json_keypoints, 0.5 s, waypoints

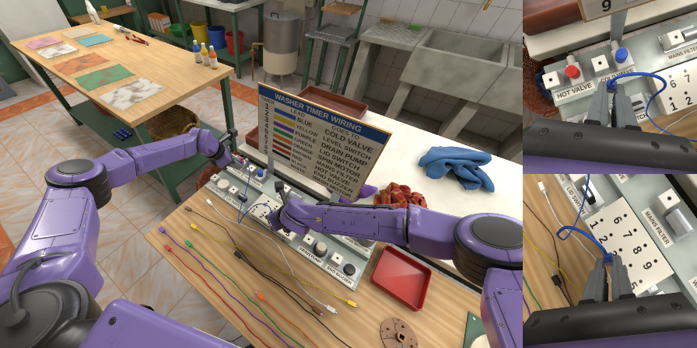R 500 104 137, 38 37 -85, 74 -67 4, 12. L 666 303 158, 43 -36 -83, -74 -67 -9, 12. Base. Camera 124 25 800, 62 21 -76, 32 -95 0
{"right": {"points": [454.3, 59.1, 238.3, 488.2, 114.6, 136.2, 511.7, 93.4, 137.4]}, "left": {"points": [614.2, 345.7, 258.0, 654.0, 292.0, 157.0, 677.3, 313.3, 159.9]}, "base": [0.0, 0.0, 0.000]}

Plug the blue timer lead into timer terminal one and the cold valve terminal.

{"right": {"points": [468.5, 97.7, 200.2, 518.2, 162.8, 111.9, 532.5, 148.9, 112.0]}, "left": {"points": [626.6, 367.7, 231.6, 681.5, 306.2, 143.8, 694.7, 321.3, 143.8]}, "base": [0.1, 0.0, 0.000]}
